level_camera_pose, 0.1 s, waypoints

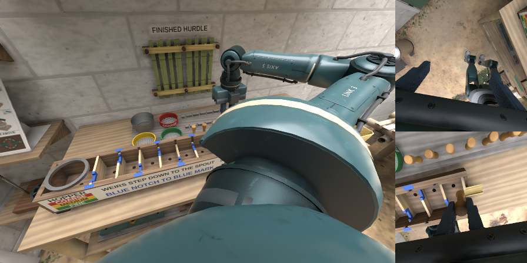R 115 332 466, 4 100 0, 96 -4 29, 20. L -435 76 -191, -1 100 0, 51 0 86, 110. Base. Head -59 42. Camera 542, 0 67 74, 100 0 0
R529583366504600500596496529020 L391519202499600500551500586110 B500500500 E500500

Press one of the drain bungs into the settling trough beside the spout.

R523595362502600500596498529000 L391519202500600500551500586110 E501500
